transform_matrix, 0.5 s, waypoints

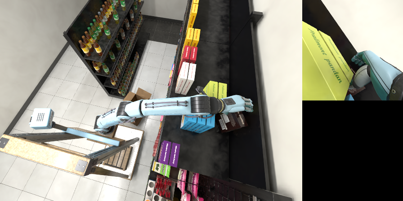R 344 -844 1771, 3 -62 -78, 48 -68 56, 70, tips 15 4 124, 21 90 125, 4 89 125, -12 90 122, -28 92 108. Camera 46 -499 2352, 38 10 -92, 24 -97 -1
matrix: 0.879 0.476 0.028 0.344 0.389 -0.682 -0.620 -0.844 -0.275 0.556 -0.784 1.771; gripper: 0.070; thumb: 0.015 0.004 0.124; index: 0.021 0.090 0.125; middle: 0.004 0.089 0.125; ring: -0.012 0.090 0.122; little: -0.028 0.092 0.108

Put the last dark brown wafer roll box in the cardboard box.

matrix: 0.878 0.479 0.008 0.341 0.390 -0.705 -0.592 -0.845 -0.278 0.523 -0.806 1.757; index: 0.021 0.089 0.125
